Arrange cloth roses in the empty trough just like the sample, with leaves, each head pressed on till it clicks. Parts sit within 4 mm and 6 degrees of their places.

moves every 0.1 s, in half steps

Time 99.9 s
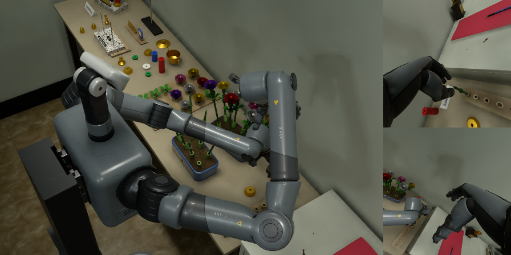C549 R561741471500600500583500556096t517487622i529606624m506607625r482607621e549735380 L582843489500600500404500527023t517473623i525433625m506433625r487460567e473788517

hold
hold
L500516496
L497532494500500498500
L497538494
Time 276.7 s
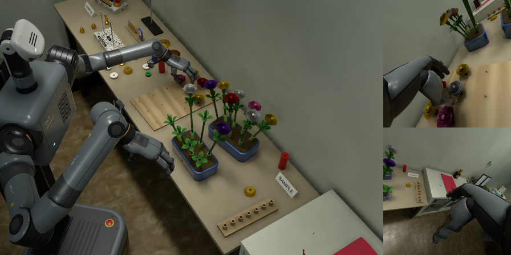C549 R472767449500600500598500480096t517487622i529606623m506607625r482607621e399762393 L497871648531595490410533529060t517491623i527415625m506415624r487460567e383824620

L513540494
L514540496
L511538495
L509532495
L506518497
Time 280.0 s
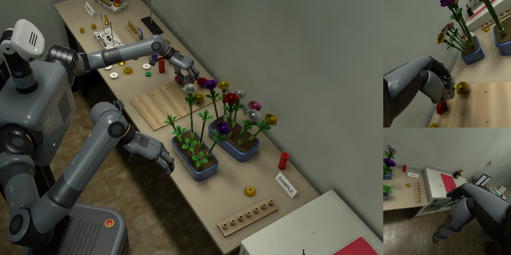C549 R472767449500600500598500480096t517487622i529606623m506607625r482607621e400762393 L500856635531595490413532537032t516476623i526429624m506428624r487458557e382823621

L501414434506520499500
L500414432506522501500
L498414430506522501500
L498414430506522499500
L500414432506522499500
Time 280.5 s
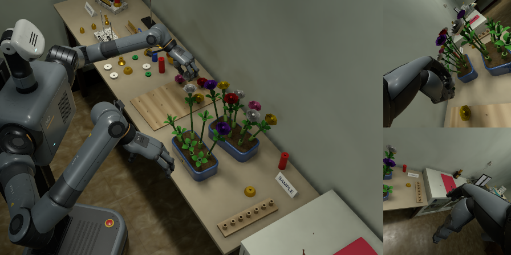C549 R472767449500600500598500480096t517487622i529606623m506607625r482607621e399762393 L499833617529595491422529555032t516476623i526429624m506428624r486457556e382817626

L500412432506522499500e527468523
L498412432506522499500e531464523
L498414432506522499500
L498414430506520501500
L498418426504520502500
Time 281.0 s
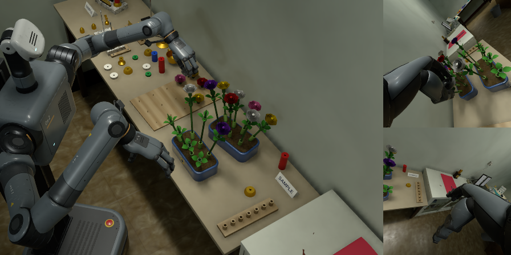C549 R472767449500600500598500480096t517487622i529606623m506607625r482607621e399762393 L498807596527596492436524573031t516476623i526429624m506428624r486457556e392808632

L499424420506522499500
L500440409506522499500
L499460401506520499500
L498488396506520499500
L500510393506522499500
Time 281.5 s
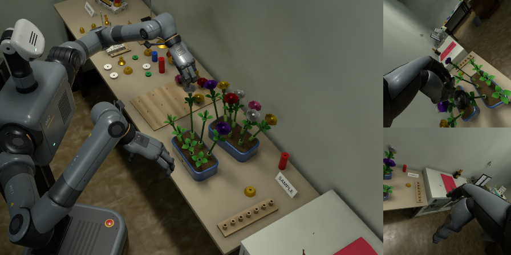C549 R472767449500600500598500480096t517487622i529606623m506607625r482607621e399762393 L497797570526596493451519585031t516476623i526429624m506428624r486457556e406798633

L500528395504522500500
L501540399504520500500
L501550401504514500500
L503556403502508498500
L501558403
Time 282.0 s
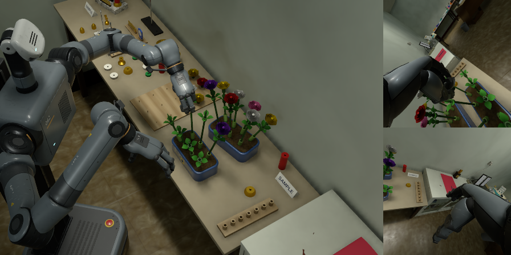C549 R472767449500600500598500480096t517487622i529606623m506607625r482607621e399762393 L497809543525597494463515592031t516476623i526429624m506428624r486457556e418797629

L501560405498502498500
L501558415
L500554430
L501544458
L502532486
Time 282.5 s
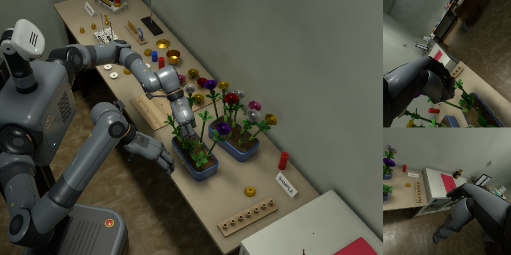C549 R473767449500600500598500480096t517487622i529606623m506607625r482607621e399762393 L498822526525597493464516592031t516476623i526429624m506428624r486457556e426805620

L500518500
hold
L500500500t504477493
hold
hold
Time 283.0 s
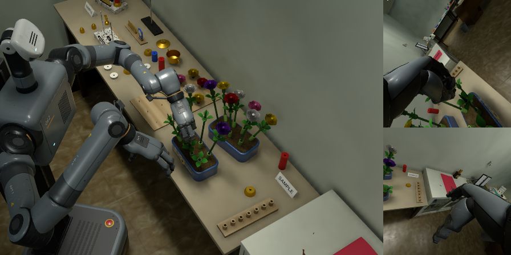C549 R472767449500600500598500480096t517487622i529606623m506607625r482607621e399762393 L498824526525597493464516592034t517478623i526428624m506427624r486457556e426806620

L502510500
L504520502498500502500
L504524504
L502520504t502473493
hold
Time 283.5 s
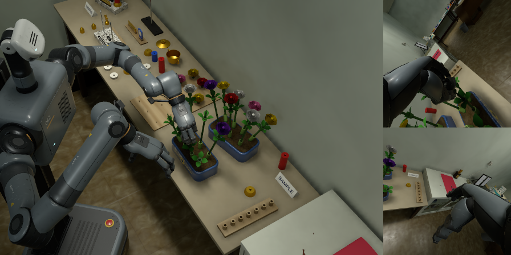C549 R472767449500600500598500480096t517487622i529606623m506607625r482607621e399762393 L499829526524597492464516592036t517480623i526427625m506427625r486457556e425807620

L500502500
L500500500
hold
hold
L500502500
L500504502
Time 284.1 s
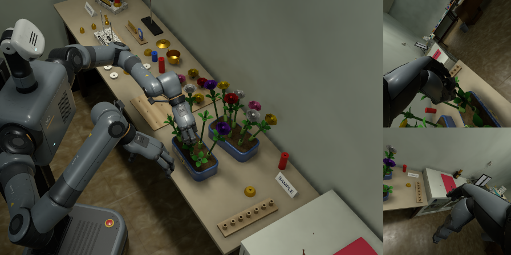C549 R472767449500600500598500480096t517487622i529606623m506607625r482607621e399762393 L499829526524597492464516592038t516481624i526427625m506426625r486457556e424807620

L500506502
L500506502
L500506502
L500506502
L500506502
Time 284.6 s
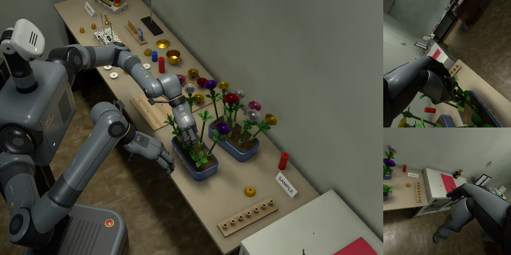C549 R472767449500600500598500480096t517487622i529606623m506607625r482607621e399762393 L499830527524597492464516592039t516482624i526427625m506425625r486457556e424808620

L500508502
L500510502
L500510502
L500512502500500502500
L500500500
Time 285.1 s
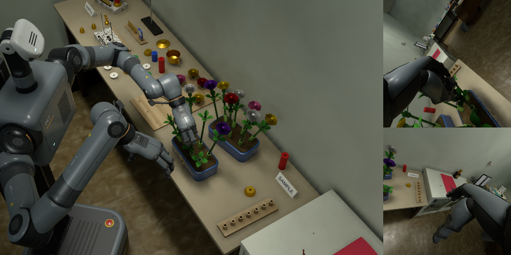C549 R472767449500600500598500480096t517487622i529606623m506607625r482607621e399762393 L499832527524597492464517592039t516481624i526427625m506425625r486457556e423808620

L502496500500500500500
hold
hold
L498498500
hold
